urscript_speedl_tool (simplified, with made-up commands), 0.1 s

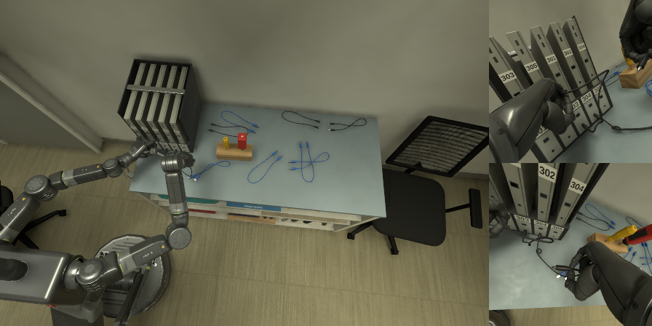R -298 1201 438, -23 96 -17, 44 26 86, 0, tips 16 40 106, 19 55 108, 7 45 62, -10 43 56, -22 42 51. L -446 1232 543, 55 76 35, -39 60 -69, 0, tips 18 -47 105, 19 -57 107, 7 -43 65, -10 -39 56, -23 -40 52. Base. Camera 1354, 1 93 36, 100 -1 0

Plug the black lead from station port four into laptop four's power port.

right: speedl(in_tool([0.000, 0.000, 0.000, 0.00, 0.00, 0.00]), a=5)
right: rq_move(255)
right: set_thumb([0.000, 0.000, 0.000])
right: set_index([0.000, 0.000, 0.000])
right: set_middle([0.000, 0.000, 0.000])
right: set_ring([0.000, 0.000, 0.000])
right: set_little([0.000, 0.000, 0.000])
left: speedl(in_tool([0.030, 0.129, 0.012, 0.00, 0.00, 0.00]), a=5)
left: rq_move(255)
left: set_thumb([0.000, 0.000, 0.000])
left: set_index([0.000, 0.000, 0.000])
left: set_middle([0.004, -0.006, -0.012])
left: set_ring([0.000, 0.000, 0.000])
left: set_little([0.000, 0.000, 0.000])
set_base([0.000, 0.000, 0.00])
